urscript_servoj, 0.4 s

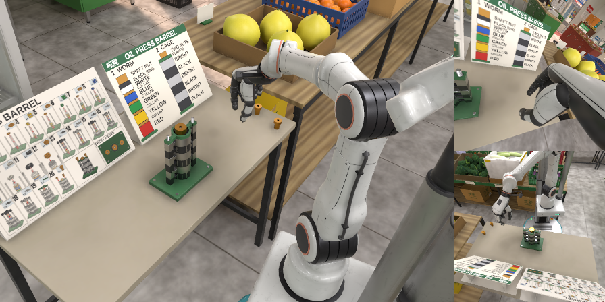R joints 52 -5 118 7 38 -27, 436 -371 173, 6 8 -100, 72 -69 -1, 25, tips 22 32 176, 22 97 178, 9 62 105, -14 58 94, -30 55 84. Torso joints 406. Base. Camera 73 635 959, 27 -69 -67, -91 -41 6
servoj([0.8995, -0.0954, 2.0565, 0.1240, 0.6655, -0.4729])
rq_move(207)
set_thumb([0.022, 0.032, 0.176])
set_index([0.022, 0.097, 0.178])
set_middle([0.009, 0.062, 0.105])
set_ring([-0.014, 0.058, 0.094])
set_little([-0.030, 0.055, 0.084])
set_torso([0.406])
set_base([0.000, 0.000, 0.0000])

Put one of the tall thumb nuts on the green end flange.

servoj([1.0842, 0.0691, 1.9298, 0.4110, 0.8337, -1.1817])
rq_move(208)
set_thumb([0.021, 0.033, 0.176])
set_index([0.022, 0.099, 0.178])
set_ring([-0.014, 0.057, 0.094])
set_little([-0.030, 0.056, 0.084])
set_base([0.000, 0.000, -0.0001])
